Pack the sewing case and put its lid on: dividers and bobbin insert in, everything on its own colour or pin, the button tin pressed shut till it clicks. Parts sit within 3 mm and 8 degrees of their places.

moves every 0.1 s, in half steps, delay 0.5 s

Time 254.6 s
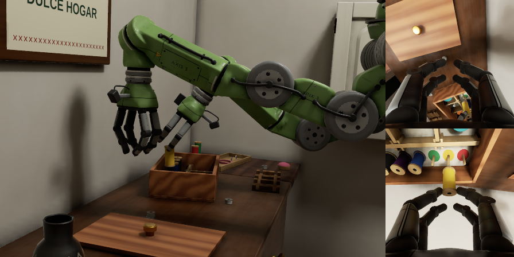C508 R485556559443582506491500400024t519480647i518520647m482515645r482487645e587543560 L471549500500600500418500557013t518514646i518485646m482485646r482514647e544508484

hold
R504498503
R505498505
hold
hold
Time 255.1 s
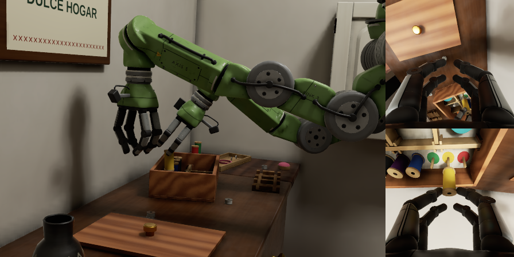C508 R485558559443582505491500400024t519480647i518520647m482515645r482487645e588545560 L471549500500600500418500557013t518514646i518485646m482485646r482514647e544508484

hold
R506502499499500504500
R509506497501500508500
R508512499501500508500
R504516501
R502520500
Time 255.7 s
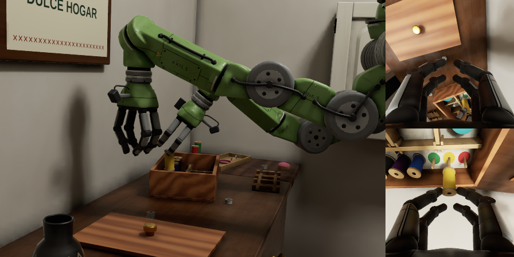C508 R485558559443582505491500400024t519480647i518520647m482515645r482487645e588545560 L471549500500600500418500557013t518514646i518485646m482485646r482514647e544508484

R502524500
R504530501
R504536501
R504536501
R504532501
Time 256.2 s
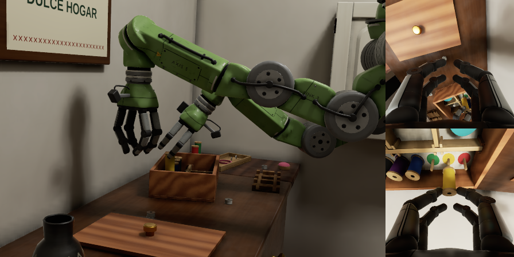C508 R486560559440580506491500400024t519480647i518520647m482515645r482487645e591548560 L471549500500600500418500557013t518514646i518485646m482485646r482514647e544508484

R504518501
hold
R502498500
hold
Rt500503499i500494498
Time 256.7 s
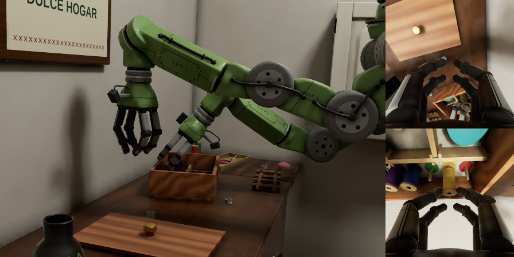C508 R485569559440580506491500400024t519480647i518520647m482515645r482487645e594551560 L471549500500600500418500557013t518514646i518485646m482485646r482514647e544508484

Rt500501500i500498499
Rt500499500i500501500m500501500r500499500
Rt500499500i500502500m500502500r500498500
Rt500498500i500502500m500503500r500497500
Rt500498500i500503500m500503500r500497500
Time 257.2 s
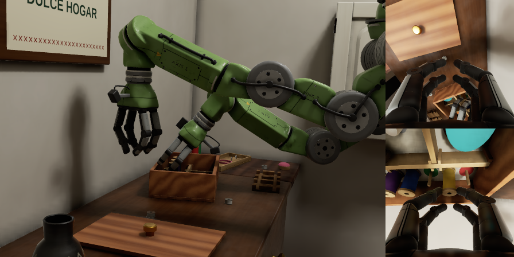C508 R486571559440580506491500400024t519480647i518520647m482515645r482487645e594552560 L471549500500600500418500557013t518514646i518485646m482485646r482514647e544508484

Rt500497500i500503500m500504500r500496500
Rt500499500i500502500m500505501r500494501
Rm500505501r500494501
Ri500499499m500504501
R504496503r500497501
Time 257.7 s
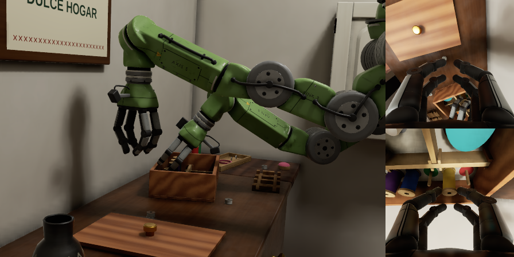C508 R486571559440580506491500400028t519478647i518522647m482516645r482485645e594552560 L471549500500600500418500557013t518514646i518485646m482485646r482514647e544508484

R505478509
R506460517
R508458540498506498500
R513470563499514496500t500498499i500502500m500503500r500497500
R515484591497520495500t500497499i500503500m500504500r500496500
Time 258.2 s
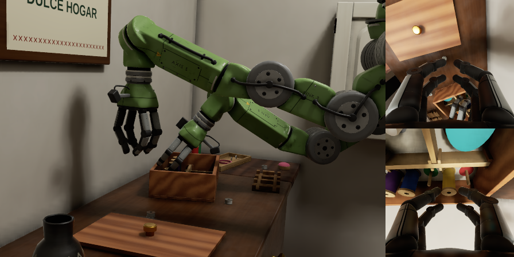C508 R486571559440580506491500400032t519476647i518525647m482522646r482478646e594552560 L471549500500600500418500557013t518514646i518485646m482485646r482514647e544508484

R518494608497522493500t500497500i500503500
R521498616497522493500
R521498616497524493500
R521498616497524493500
R521498616497524493500
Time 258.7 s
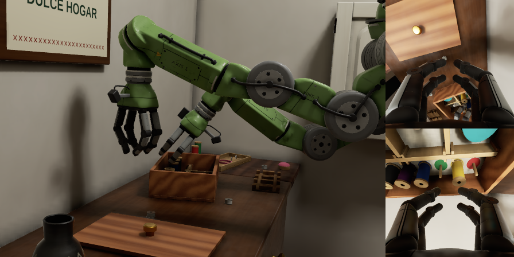C508 R487564566441580508486499401032t519476647i518524646m482523646r482476647e593550563 L471549500500600500418500557013t518514646i518485646m482485646r482514647e544508484

R521498614499524494500
R521498614499524494500
R521496616499522494500
R521498616497522493500
R521498614497524493500
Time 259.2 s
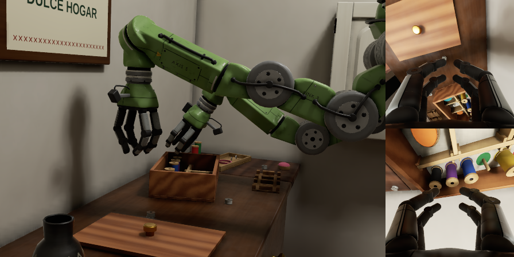C508 R491564595448584516467497406038t519473647i518527646m482527646r482473647e591548572 L471549500500600500418500557013t518514646i518485646m482485646r482514647e544508484

R521496614499524494500
R521496616499524494500
R519496614499522496500
R519496614499522496500
R519498612499522494500
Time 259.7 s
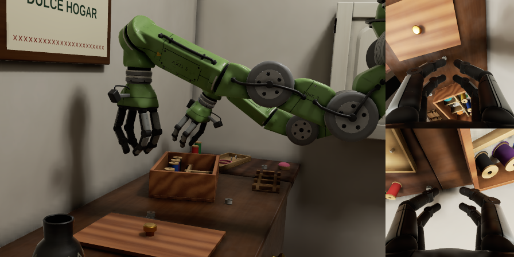C508 R496564626457587523449497414038t519473647i518527646m482527646r482473647e588543584 L471549500500600500418500557013t518514646i518485646m482485646r482514647e544508484

R519498600497522493500
R516500581499520496500
R512510554500514498500
R508520529
R503518509
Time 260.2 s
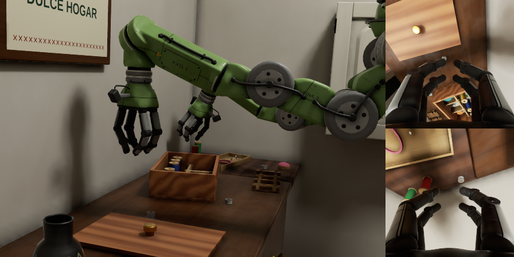C508 R501564656467590529432499426038t519473647i518527646m482527646r482473647e583533598 L471549500500600500418500557013t518514646i518485646m482485646r482514647e544508484

R502506500
hold
hold
hold
hold
